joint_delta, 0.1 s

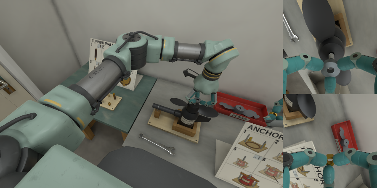R joints 107 70 -101 134 -130 72 -86, 481 -262 343, 57 24 -78, 64 -73 24, 11, tips 0 -14 132, 13 7 132, -12 5 131. L joints 91 4 -93 75 -122 106 50, 530 -46 244, 0 -1 -100, 98 21 0, 24, tips 0 21 131, 17 -10 131, -17 -9 131. Torso joints 483. Base. Head 25 48. Camera 99 30 697, 60 29 -75, 42 -91 0

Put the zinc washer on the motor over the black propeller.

R500500500501500500500489t500504497i495496497m504497497 L493498494489496493494485t500494497i492505495m509504495 B500500500 E500500
